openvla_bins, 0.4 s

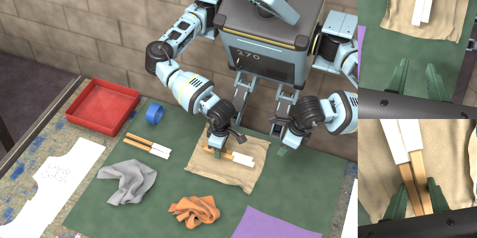R 146 115 1575, 5 65 76, -41 71 -57, 33. L 335 94 1418, -17 55 82, 44 -70 56, 30. Base. Camera 2158, -3 -66 -75

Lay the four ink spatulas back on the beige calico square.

130 130 129 128 128 128 65 128 128 128 128 128 128 69 128 128 128
